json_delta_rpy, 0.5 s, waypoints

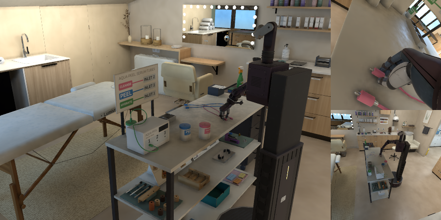R 458 -159 873, 0 0 -100, 28 96 0, 9, tips 12 27 105, 20 49 106, 5 48 105, -8 34 51, -18 33 47. Base. Camera -903 1426 1713, 74 -57 -35, -61 -79 0

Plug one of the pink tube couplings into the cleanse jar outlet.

{"arm": {"position": {"x": 0.1, "y": -0.1, "z": 13.6}, "grip": 0.00, "thumb": {"thumb_x": 2.8, "thumb_y": 20.9, "thumb_z": -7.6}, "index": {"index_x": -2.0, "index_y": -11.5, "index_z": -4.0}, "middle": {"middle_x": -1.0, "middle_y": -8.5, "middle_z": -4.0}, "ring": {"ring_x": 0.0, "ring_y": 0.5, "ring_z": -2.8}, "little": {"little_x": -0.1, "little_y": 1.1, "little_z": -3.2}}, "base": {"forward": 0.0, "left": -0.2, "turn_left": 0.0}}
